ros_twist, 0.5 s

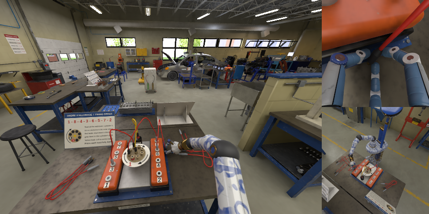R 645 281 30, 19 71 -68, 91 -38 -14, 27, tips 0 -19 146, 19 11 147, -19 11 147. Base. Camera 29 173 751, 86 22 -46, 25 -97 0

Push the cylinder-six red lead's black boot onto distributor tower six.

twist: {linear: {x: 0.000, y: 0.001, z: -0.001}, angular: {x: 0.00, y: 0.00, z: 0.00}}
gripper: {position: 0.000}
thumb: {thumb_x: 0.000, thumb_y: 0.029, thumb_z: -0.020}
index: {index_x: -0.034, index_y: -0.019, index_z: -0.026}
middle: {middle_x: 0.036, middle_y: -0.023, middle_z: -0.027}
cmd_vel: {linear: {x: 0.000, y: 0.000}, angular: {z: 0.000}}
